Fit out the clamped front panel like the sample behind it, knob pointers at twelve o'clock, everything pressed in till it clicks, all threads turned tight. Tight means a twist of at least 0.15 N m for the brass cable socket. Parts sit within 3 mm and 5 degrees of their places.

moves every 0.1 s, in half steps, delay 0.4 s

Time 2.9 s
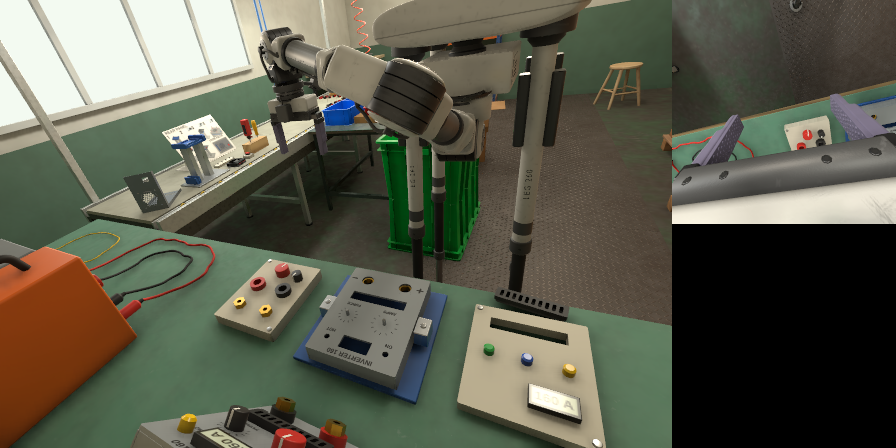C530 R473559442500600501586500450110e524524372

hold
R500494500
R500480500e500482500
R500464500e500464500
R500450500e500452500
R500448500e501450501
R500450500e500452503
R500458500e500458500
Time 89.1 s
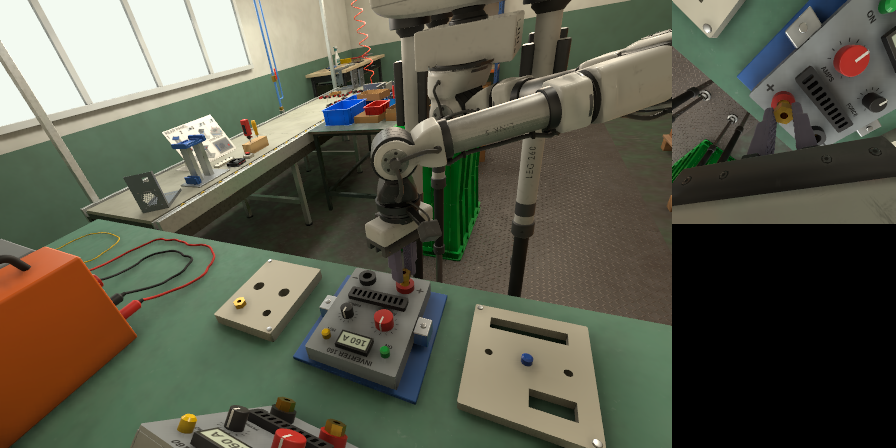C530 R518600363500600501418500443021e606528362

R500502500500498500500
hold
hold
R500504500500542500500
R500504500500586500500
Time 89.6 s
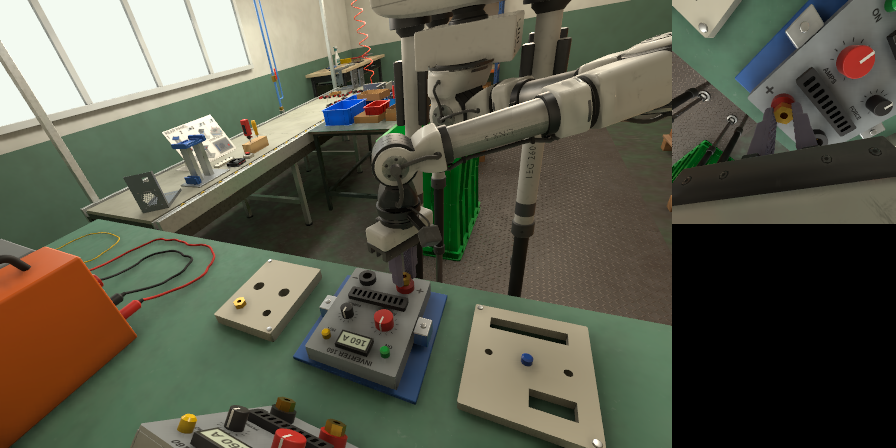C530 R518602363500600501418500443021e606528362

R500504500500610500500
R500504500500612500500
R500504500500612500500e504528496
R500504500500612500500
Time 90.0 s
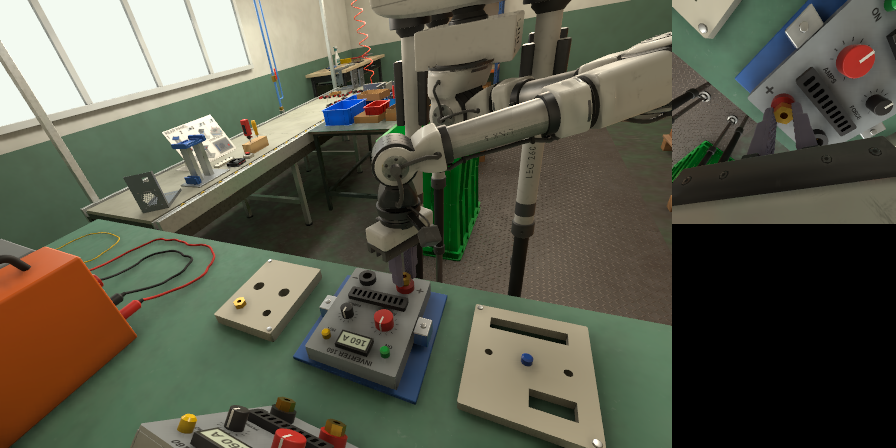C530 R518602363500600500413500450021e606529362

R500504500500612500500
R500504500500612500500
R500504500500612500500
R500504500500612500500
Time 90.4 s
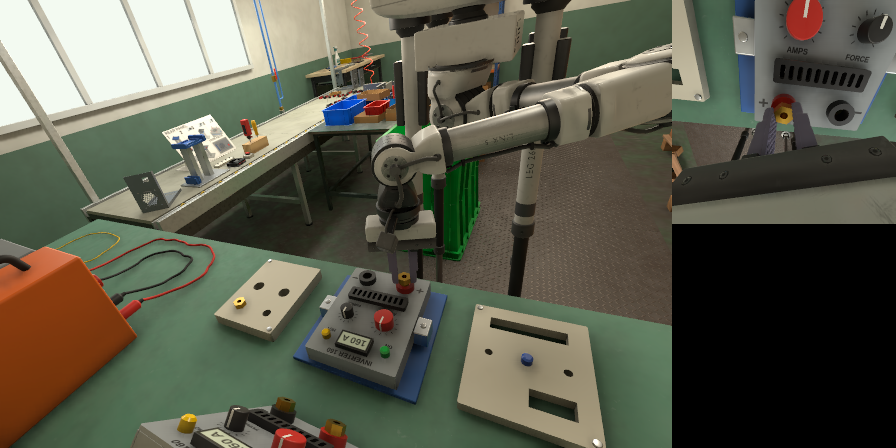C530 R518602363500600500405500532021e607534361

R500504500500612500500
R500504500500612500500
R500504500500612500500e500524497
R500504500500612500500
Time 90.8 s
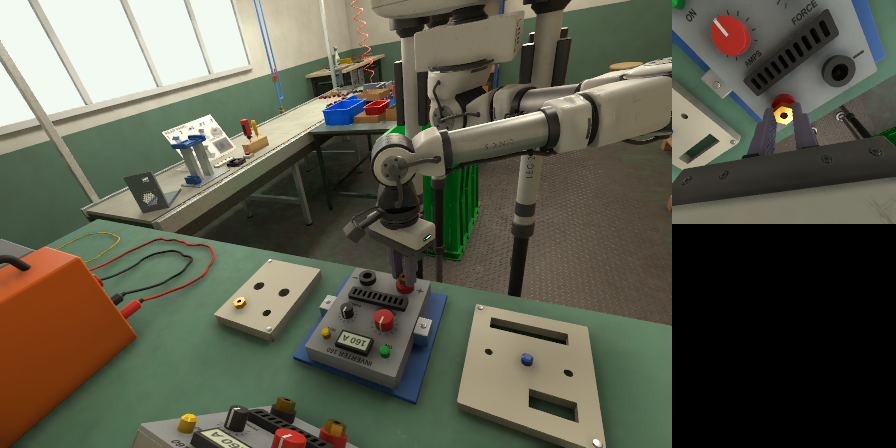C530 R518602363500600500454500589021e607537360

R500504500500612500500
R500504500500614500500
R500504500500614500500
R500504500500612500500
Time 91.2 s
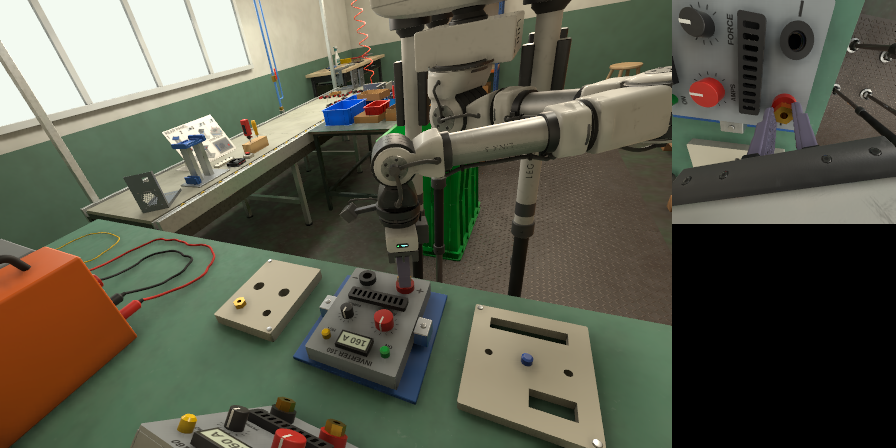C530 R518602363500600500528500596021e607541360

R500504500500612500500e499518499
R500504500500612500500
R500504500500612500500
R500504500500612500500
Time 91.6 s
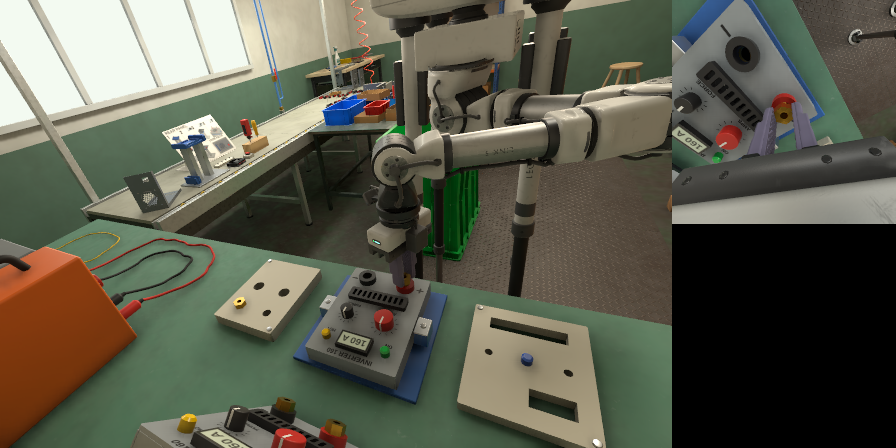C530 R518602363499600500582500557021e607542360

R500504500500612500500
R500504500500612500500e496516499
R500504500500612500500
R500504500500606500500
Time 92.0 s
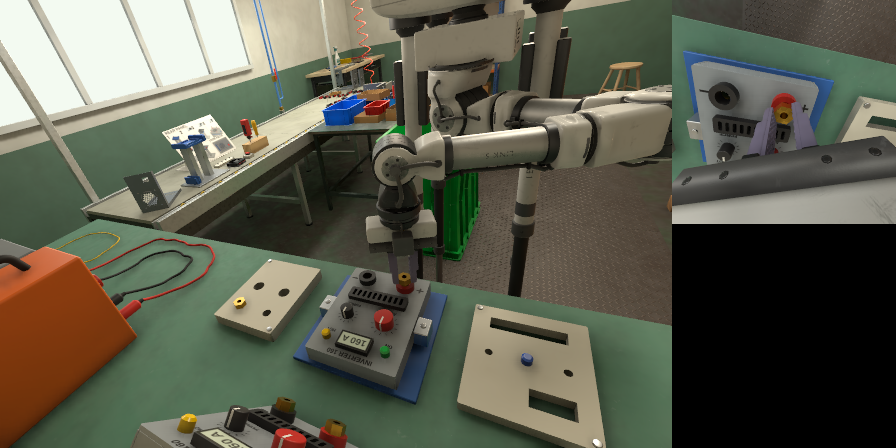C530 R518602363499600500599501484021e608545360

R500504500500570500500
R500504500500530500500
hold
hold
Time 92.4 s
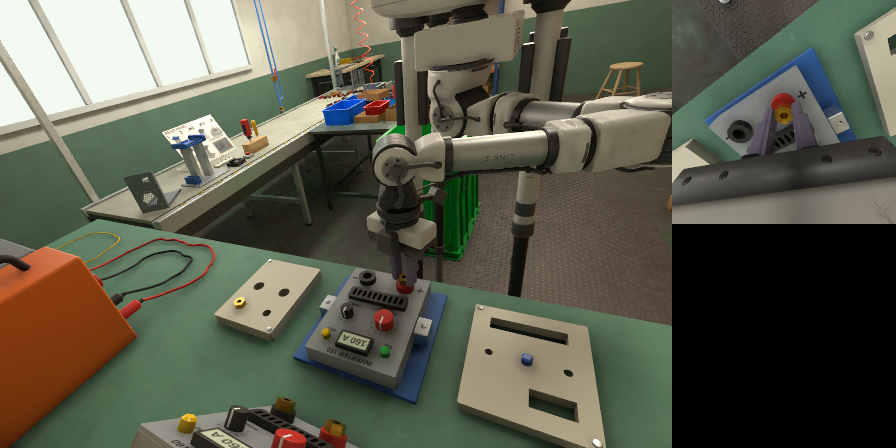C530 R518602363499600500553501415021e607547360

R500504500500500500512
hold
hold
hold
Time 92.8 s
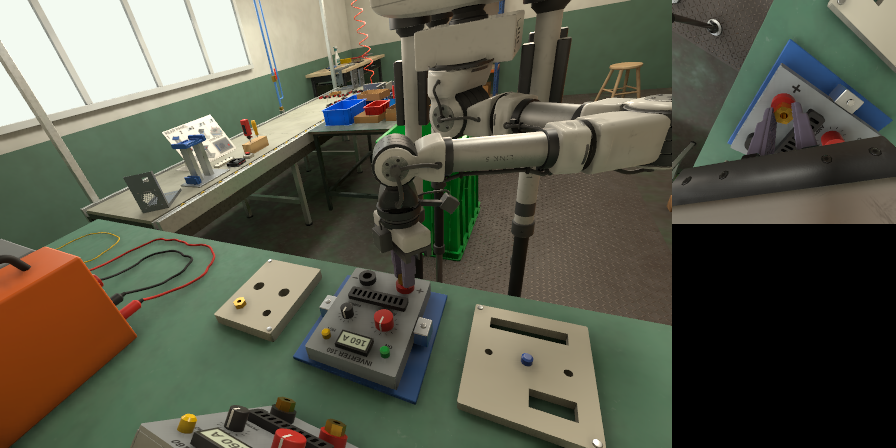C530 R518602363499600500533501406021e607548360

R500498500500494500500
R500498500500456500500
R500500500500414500500
R500500500500388500500
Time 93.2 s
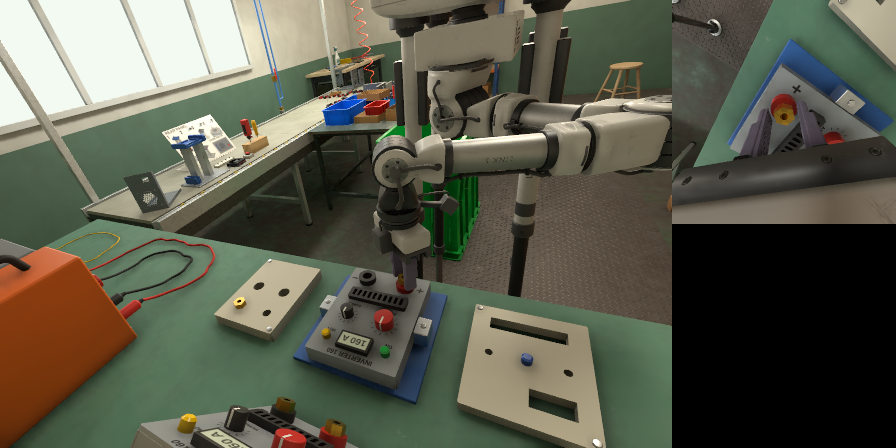C530 R518602364499600501533501406033e607548360

R500500500500384500500
R500500500500384500500e500498500
R500500500500384500500
R500500500500384500500
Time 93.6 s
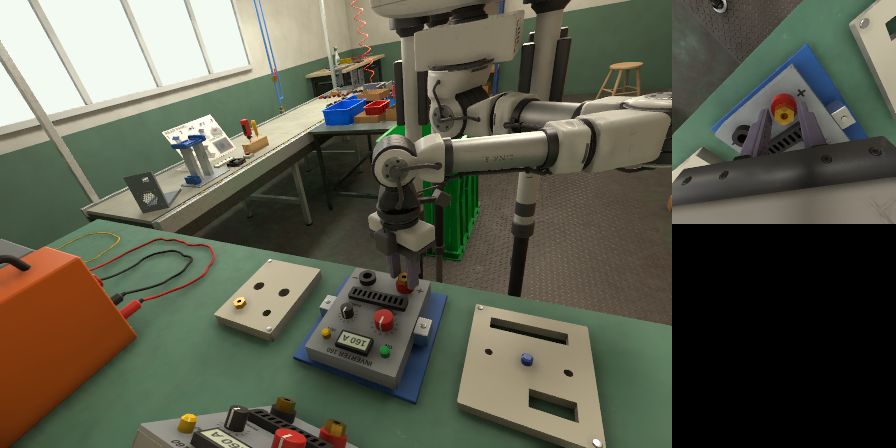C530 R518602364499600500566501425033e607547360

R500500500500384500500
R500500500501384501500
R500500500501382501500
R500500500500382500500
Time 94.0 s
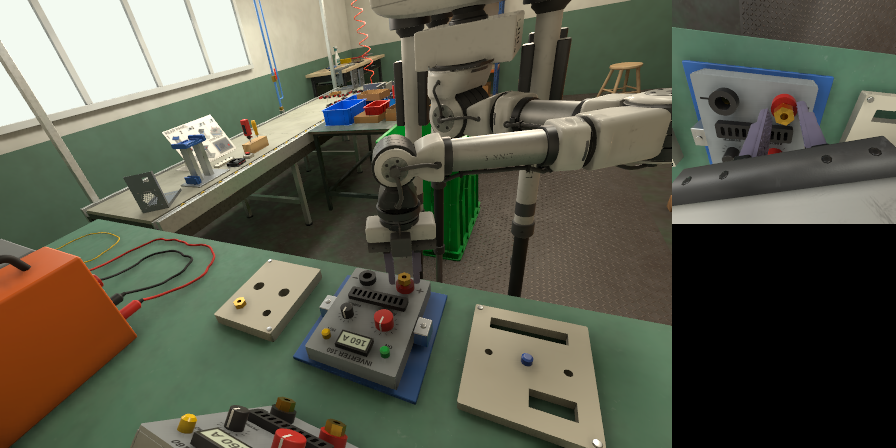C530 R518602364499600500600501495033e607546360

R500500500500384500500
R500500500500384500500
R500500500500384500500
R500498500500384500500
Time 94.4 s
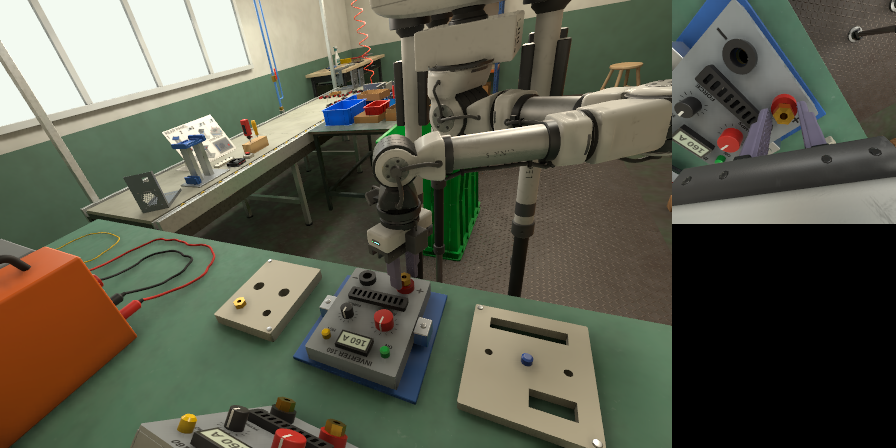C530 R518602364499600500565500576033e607542360

R500500500500384500500e499490501
R500500500500382500500
R500500500500384500500
R500498500500384500500
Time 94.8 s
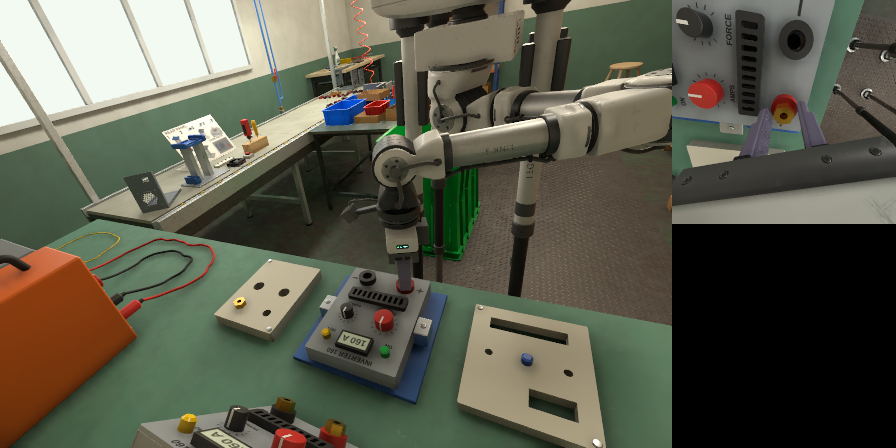C530 R518602364499600500491500600033e607538360

R500500500500384500500
R500500500500382500500
R500500500500384500500
R500500500500384500500e499488501
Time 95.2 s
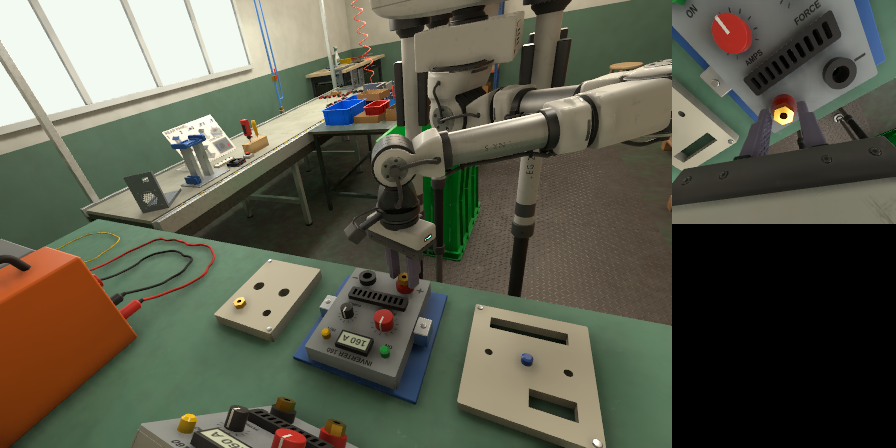C530 R518602364500600500428500570033e607536361

R500500500500384500500
R500500500500384500500
R500500500500390500500
R500500500500428500500
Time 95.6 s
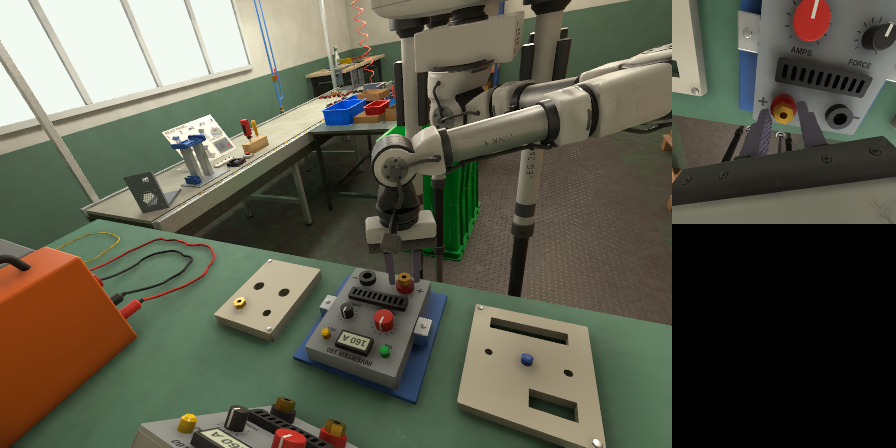C530 R518602364500600500400500497033e607532361

R500500500500470500500
hold
R500500500500500500467
hold
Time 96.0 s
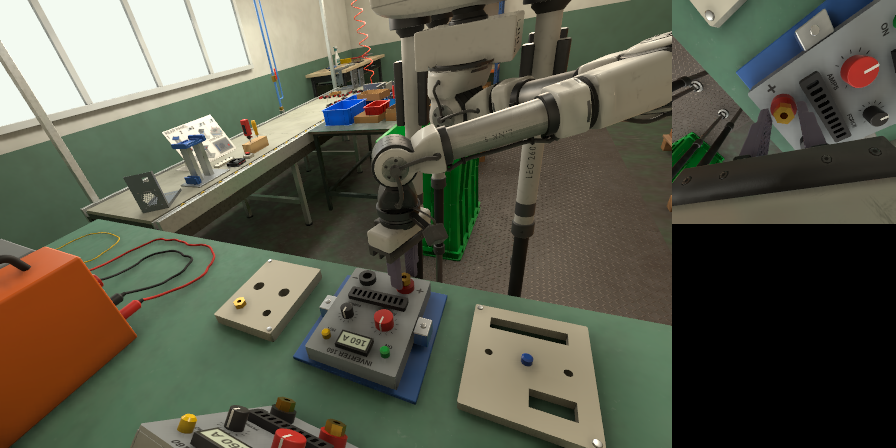C530 R518602364499600500433500426033e606528362

hold
hold
hold
hold
R500500500500508500500
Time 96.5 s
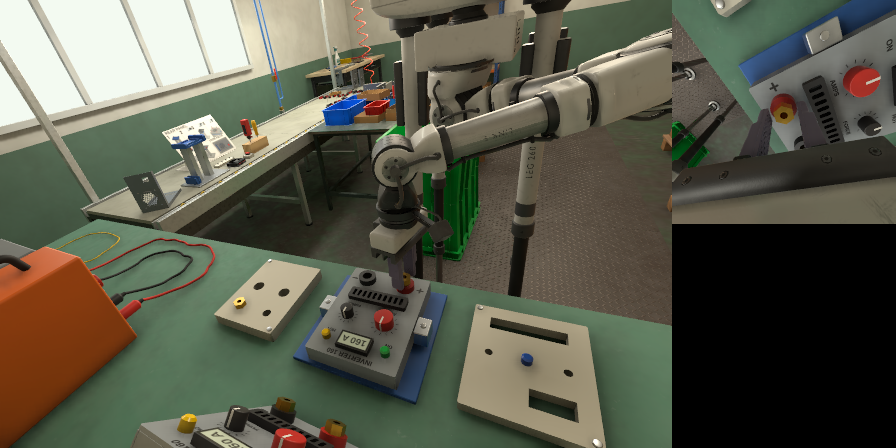C530 R518602364499600500435500424029e606528362

R500500500500544500500
R500500500500586500500
R500500500500610500500
R500500500500616500500
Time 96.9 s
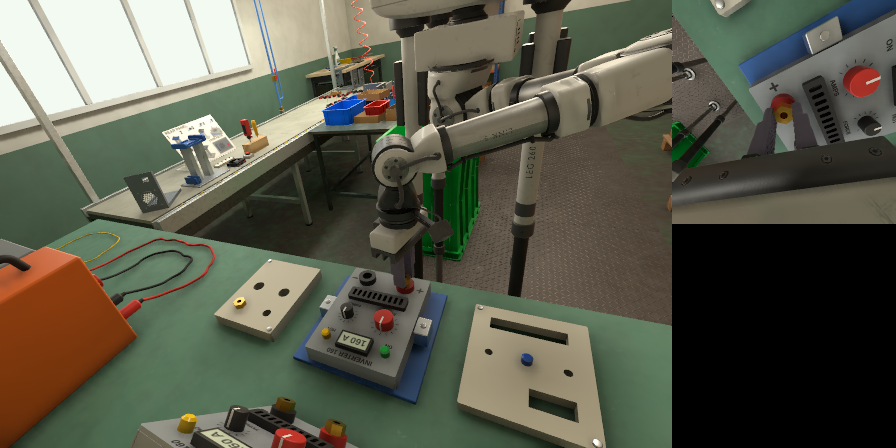C530 R518602364499600500434500425021e606528362

R500500500500616500500e504526496
R500500500500616500500
R500500500500616500500
R500500500500618500500
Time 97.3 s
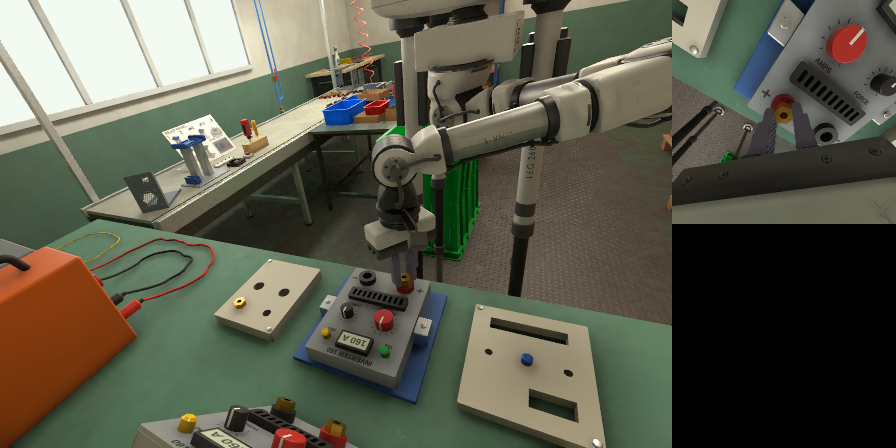C530 R518602364500600500402500483021e606531361

R500500500500618500500
R500500500500618500500
R500500500500616500500e503524497
R500500500500616500500
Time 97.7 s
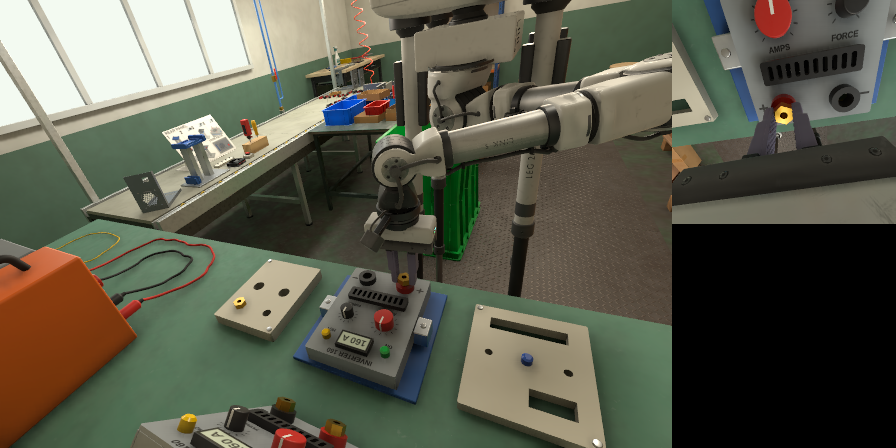C530 R518602364500600500414499550021e607534361

R500500500500616500500
R499500501500616500500
R499500501500616500500
R499500501500618500500
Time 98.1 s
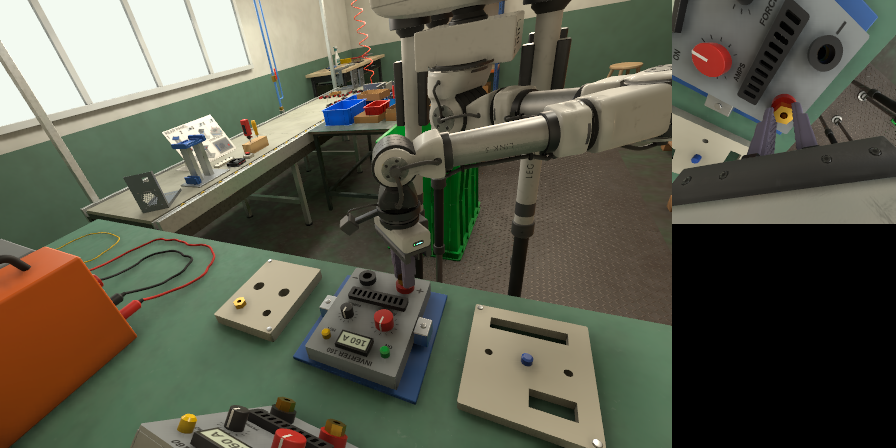C530 R518602363500600500487500599021e607539360

R499500501500618500500
R499500501500616500500e504518498
R499500501500616500500
R499500501500616500500
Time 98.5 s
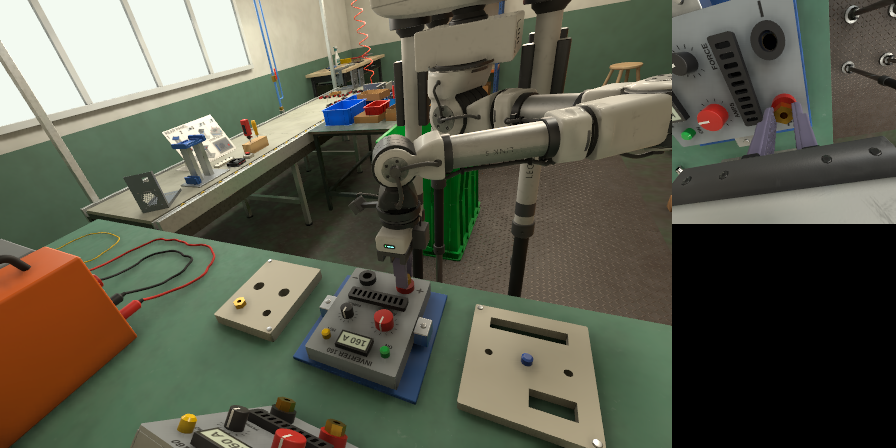C530 R518602363500600500562500578021e607542360

R499500501500618500500
R499500501500618500500
R499500501500616500500e499514499
R499500501500616500500
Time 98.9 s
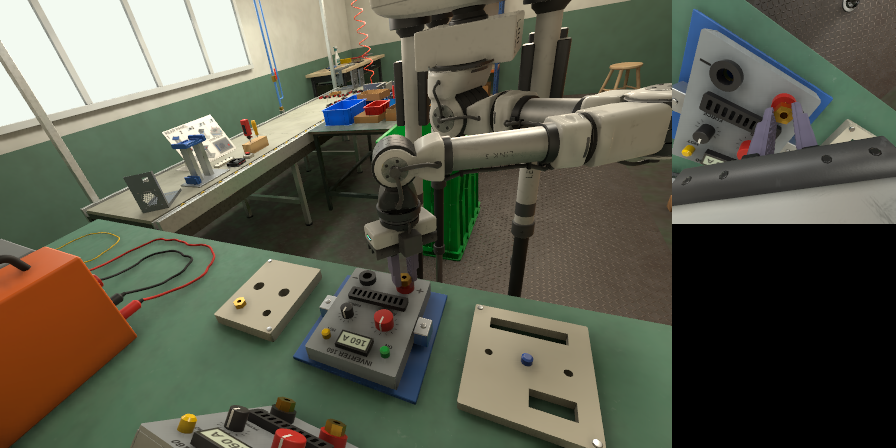C530 R518602363499600500600501510021e607544360

R500500500500616500500
R500500500500610500500
R500500500500572500500
R500500500500530500500
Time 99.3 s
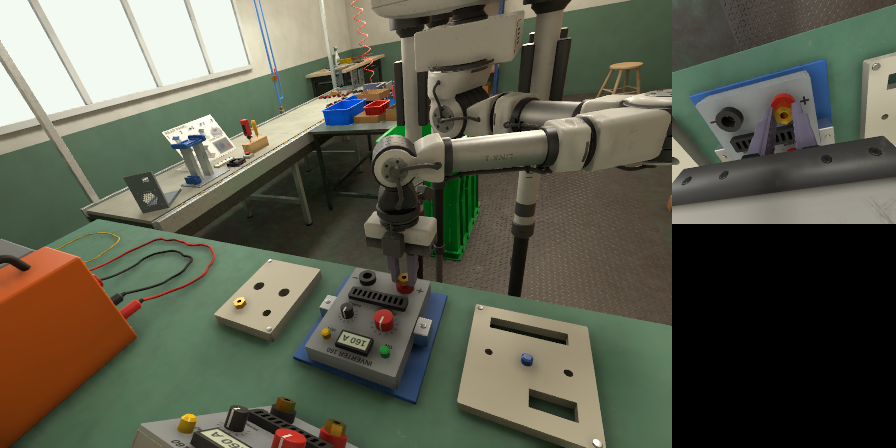C530 R518602363499600500582501443021e607546360

R500500500500506500500
hold
hold
R500500500500500500512
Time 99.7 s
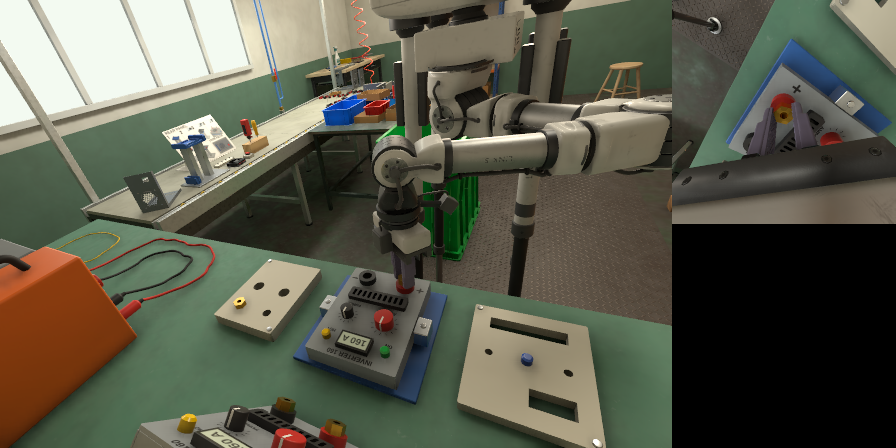C530 R518602363499600500533501406021e607548360

hold
hold
hold
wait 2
R500500500500476500500
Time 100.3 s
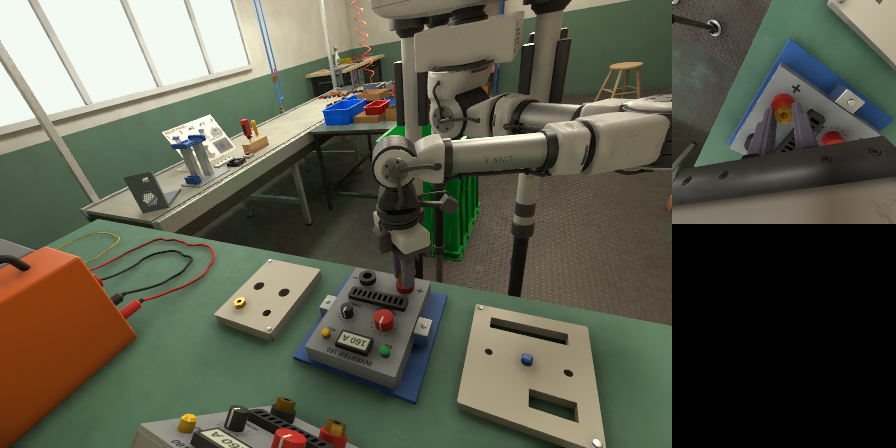C530 R518602363499600500533501405022e607548360

R500500500500432500500
R501500501500398500500e501494501
R501500501500386500500
R500500500500384500500
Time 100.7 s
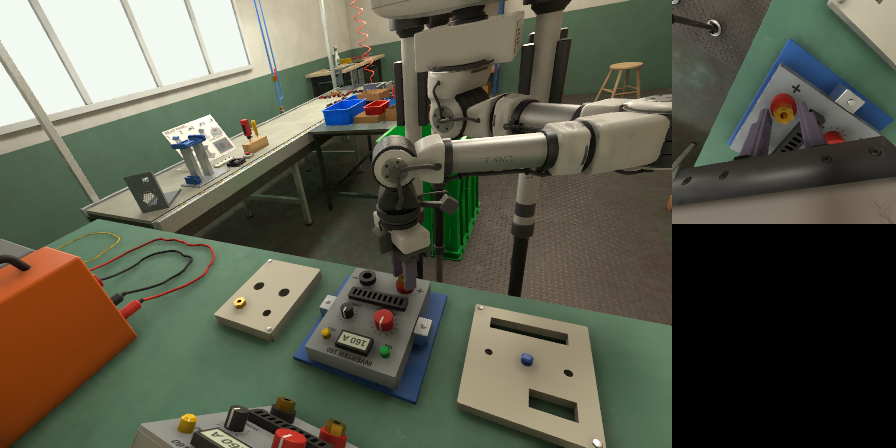C530 R518602363499600500537501407033e607548360

R500498500500384500500
R500500500500384500500e500492500
R500500500500384500500
R500500500501382501500
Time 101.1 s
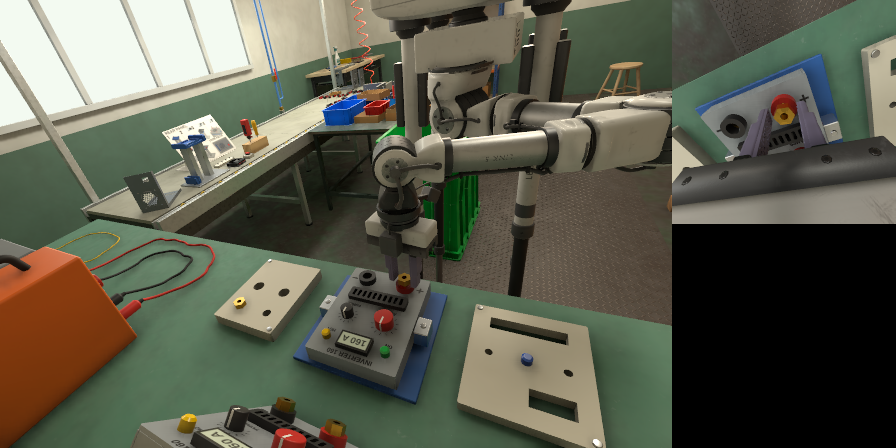C530 R518602363499600500590501457033e607546360

R500500500501382501500
R500500500500384500500
R500500500500384500500e494490500
R500500500500384500500
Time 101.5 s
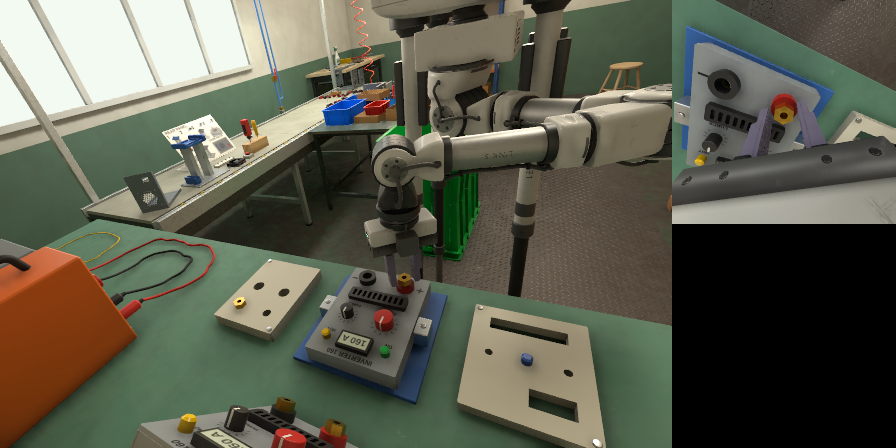C530 R518602363500600500597500525033e607544360

R500500500500384500500
R500500500500384500500
R500500500500384500500
R500500500500382500500
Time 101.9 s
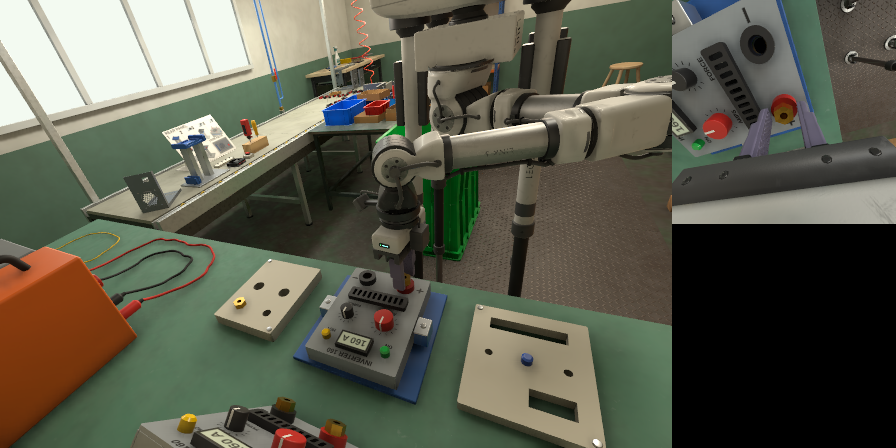C530 R518602364499600500540500592033e607541360

R500500500500382500500
R500500500500384500500e499490501
R500500500500384500500
R500500500500384500500
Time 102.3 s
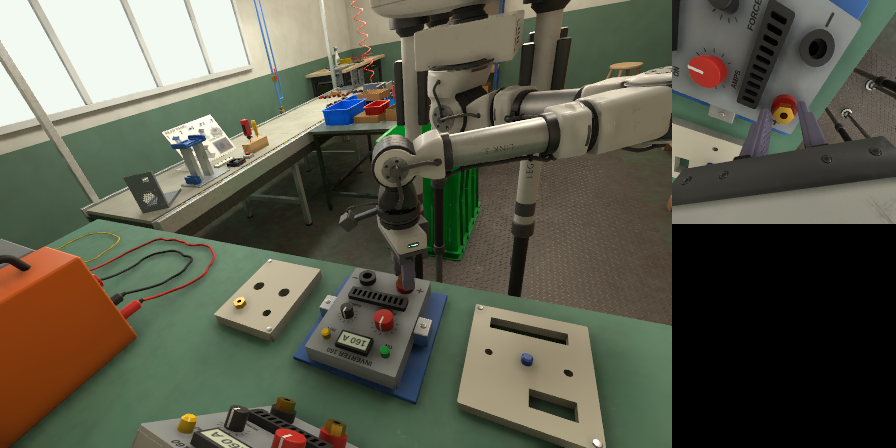C530 R518602363499600500471499596033e607539360

R500500500500384500500
R500500500500384500500
R500500500500384500500
R500500500500384500500
